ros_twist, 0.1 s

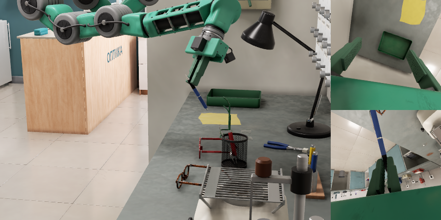R 561 -562 296, -33 -43 -84, 77 -63 2, 8. L 639 376 442, 27 -27 -92, -96 -4 -27, 104. Camera 741 -1937 608, -17 95 -27, 98 18 -1

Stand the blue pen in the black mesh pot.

right_twist: {linear: {x: 0.079, y: 0.086, z: -0.002}, angular: {x: -0.22, y: 0.15, z: 0.61}}
right_gripper: {position: 0.000}
left_twist: {linear: {x: 0.000, y: 0.000, z: 0.000}, angular: {x: 0.00, y: 0.00, z: 0.00}}
left_gripper: {position: 0.104}
